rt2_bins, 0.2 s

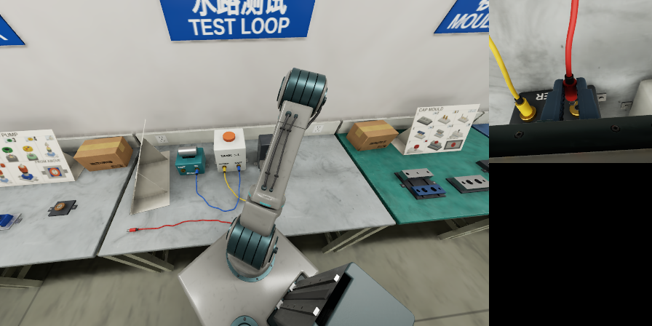R 308 -374 68, 26 -22 -94, 63 77 -1, 14. Base. Head -42 50. Camera -19 98 805, 48 -43 -77, -67 -74 0

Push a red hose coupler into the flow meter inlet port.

0 132 128 124 128 128 135 254 128 128 128 128 128
